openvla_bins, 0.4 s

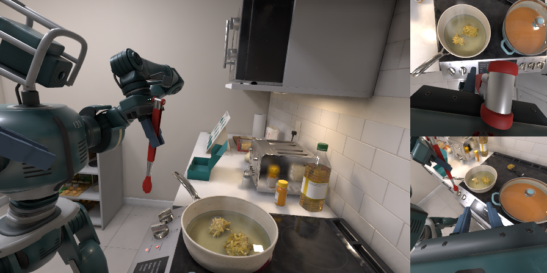R -216 23 272, 51 49 71, 73 20 -66, 36. L -124 14 546, 35 93 8, -33 20 -92, 13. Base. Camera 470, 6 -97 -24

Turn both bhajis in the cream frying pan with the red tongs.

128 128 128 128 128 128 83 128 128 128 128 128 128 20 128 128 128
